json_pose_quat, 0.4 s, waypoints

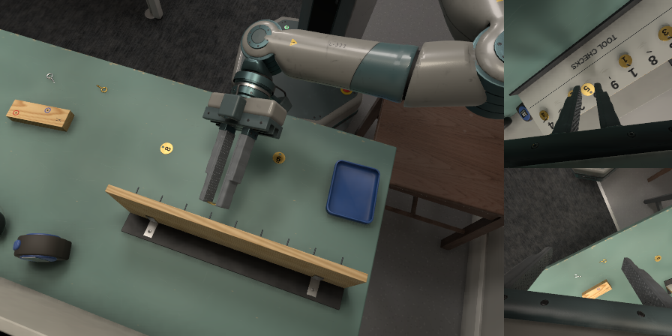R 642 49 219, 0 0 -100, 0 100 0, 128. L 670 492 92, 78 55 -29, -41 80 43, 24. Camera 724 662 620, -23 -31 -92, -82 58 1
{"right": {"position": [0.642, 0.049, 0.219], "rotation": [0.001, 0.000, 1.000, -0.001], "gripper": 0.128}, "left": {"position": [0.670, 0.492, 0.092], "rotation": [0.508, -0.060, 0.802, 0.308], "gripper": 0.024}}

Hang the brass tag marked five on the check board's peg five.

{"right": {"position": [0.641, 0.049, 0.220], "rotation": [0.001, 0.000, 1.000, 0.000]}, "left": {"position": [0.675, 0.496, 0.091], "rotation": [0.522, -0.077, 0.793, 0.303], "gripper": 0.022}}
